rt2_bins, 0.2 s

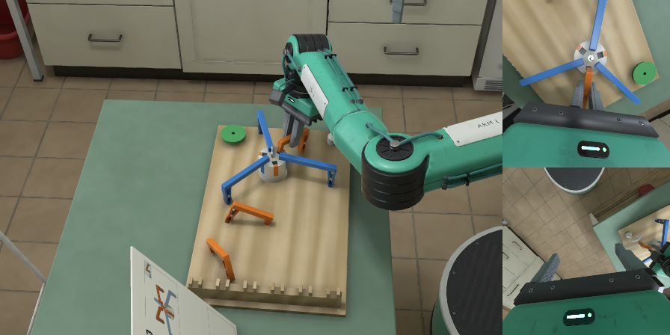R 497 18 1118, 0 0 -100, 0 100 0, 110. L 635 298 915, 8 20 -98, 92 -38 0, 11. Camera 193 1358 2032, 31 -62 -72, -90 -42 -3

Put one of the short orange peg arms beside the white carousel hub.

0 129 129 128 128 128 128 0 129 129 140 128 128 128 255
